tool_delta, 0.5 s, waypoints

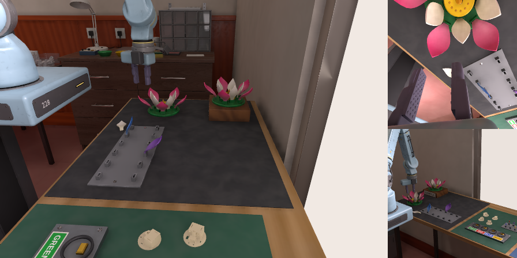R -151 205 768, 0 100 0, 89 0 -45, 35. Camera 324, 0 44 90, 100 0 0

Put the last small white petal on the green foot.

R459474528489455451500
